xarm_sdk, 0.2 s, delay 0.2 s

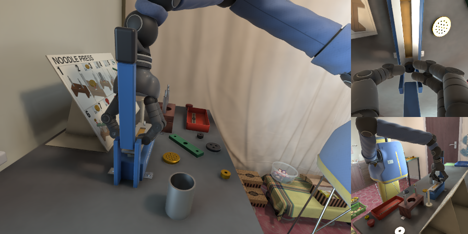R 705 113 92, -7 21 -97, -99 -12 4, 14, tips 0 -21 159, 15 16 159, -15 15 161. Base. Camera 525 463 316, 21 -91 -36, -96 -27 12
arm.set_servo_cartesian([705.0, 113.4, 92.0, 177.5, 12.6, -83.7])
arm.set_gripper_position(80)
arm.move_thumb(0.0, -21.0, 159.2)
arm.move_index(15.2, 16.4, 159.5)
arm.move_middle(-15.2, 15.2, 160.9)
base.move(0.0, 0.0, 0.0)

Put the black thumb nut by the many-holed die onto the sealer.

arm.set_servo_cartesian([704.7, 113.2, 90.6, 177.5, 12.6, -83.7])
arm.set_gripper_position(139)
arm.move_thumb(0.0, -26.7, 159.0)
arm.move_index(15.2, 23.2, 160.2)
arm.move_middle(-15.2, 21.0, 160.9)
